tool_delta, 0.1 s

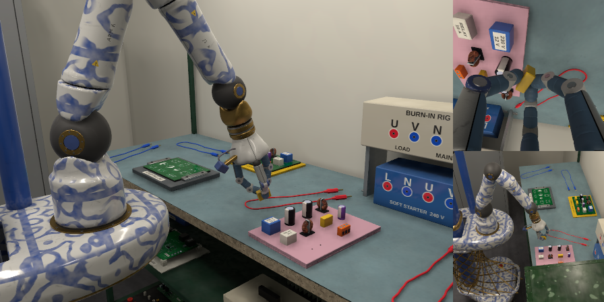R 73 352 890, 28 95 10, -26 -3 97, 7, tips 0 -16 146, 6 7 143, -5 7 143. Base. Camera 444, -1 27 96, 100 3 0

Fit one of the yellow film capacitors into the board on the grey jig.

R528567494494504521501t500523487i482485485m518485485
